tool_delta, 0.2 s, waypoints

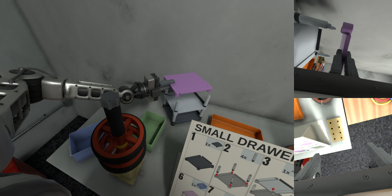R 563 168 -51, 0 100 0, 91 0 -41, 110. L 107 285 441, 92 0 39, -1 -100 2, 8. Base. Head 24 40. Camera 486, 0 64 77, 100 0 0

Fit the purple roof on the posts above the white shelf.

R500500500 L497499508499499500492 B500500500
